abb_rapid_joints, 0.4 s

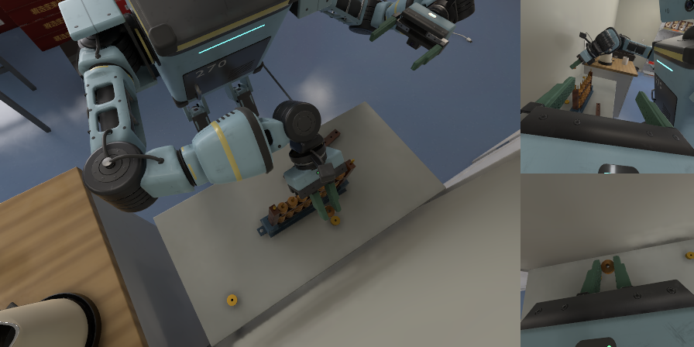R joints 120 17 -90 102 -130 86 84, 590 -12 1038, 71 3 -70, 4 -100 0, 23. L joints 31 52 27 117 -42 80 -49, 374 306 1136, 14 -99 -7, -99 -14 -5, 110. Torso joints 417. Base. Camera 649 -208 1595, -34 19 -92, 51 86 -1
T_ROB_R: MoveAbsJ [120.5,17.0,-89.6,102.1,-130.3,85.6,84.5], vmax, fine, tool0;
T_ROB_R: g_MoveTo 22.8;
T_ROB_L: MoveAbsJ [30.9,51.7,26.6,117.3,-42.3,80.3,-49.0], vmax, fine, tool0;
T_ROB_L: g_MoveTo 110.0;
Set_torso [416.6];
Set_base [0.0,0.0,0.0];

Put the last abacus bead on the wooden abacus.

T_ROB_R: MoveAbsJ [119.3,7.4,-89.6,107.0,-131.4,95.7,96.1], vmax, fine, tool0;
T_ROB_R: g_MoveTo 0.0;
T_ROB_L: MoveAbsJ [30.9,51.7,26.5,117.3,-42.4,80.3,-49.0], vmax, fine, tool0;
Set_base [0.0,0.1,0.0];
